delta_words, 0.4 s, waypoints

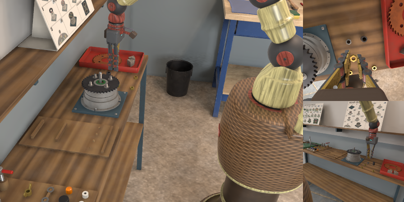R -126 705 1375, -4 100 2, 29 -1 96, 16. Base. Camera 800, 3 54 84, 100 -6 0

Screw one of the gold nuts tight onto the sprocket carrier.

R left 45 up 48 near 87 ccw 8 tipleft 3 close 6 B500500500
